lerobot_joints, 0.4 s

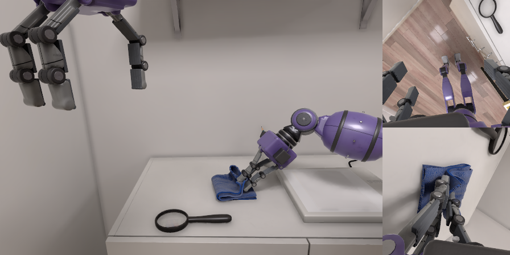R joints 6 56 33 105 88 -64 -130, 511 -460 43, 59 38 -71, 59 38 71, 3. L joints 146 54 -82 91 118 -98 70, 548 -5 375, 0 0 -100, 0 -100 0, 128. Torso joints 381. Camera 286 210 423, 50 -82 -28, -86 -51 -5
{"right_j1.pos": 5.8, "right_j2.pos": 56.3, "right_j3.pos": 32.9, "right_j4.pos": 104.9, "right_j5.pos": 88.0, "right_j6.pos": -64.3, "right_j7.pos": -130.0, "right_grip.pos": 2, "left_j1.pos": 145.5, "left_j2.pos": 54.1, "left_j3.pos": -82.2, "left_j4.pos": 90.8, "left_j5.pos": 118.3, "left_j6.pos": -98.3, "left_j7.pos": 70.1, "left_grip.pos": 100, "t1.pos": 381.1}

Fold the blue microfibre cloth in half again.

{"right_j1.pos": 5.9, "right_j2.pos": 56.5, "right_j3.pos": 32.8, "right_j4.pos": 105.0, "right_j5.pos": 87.9, "right_j6.pos": -64.3, "right_j7.pos": -129.6, "right_grip.pos": 5, "left_j1.pos": 145.5, "left_j2.pos": 54.1, "left_j3.pos": -82.2, "left_j4.pos": 90.8, "left_j5.pos": 118.3, "left_j6.pos": -98.3, "left_j7.pos": 70.1, "left_grip.pos": 100, "t1.pos": 381.2}
